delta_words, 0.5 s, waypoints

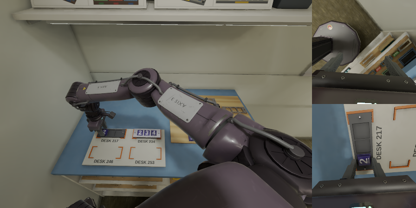R -287 597 372, 0 100 0, -2 0 -100, 40. L -205 613 4, -11 99 0, -62 -7 78, 110. Base. Head -34 46. Camera 643, 0 72 69, 100 0 0

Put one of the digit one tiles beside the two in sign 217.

R right 180 up 19 near 10 cw 1 open 4 L right 1 tipaway 0
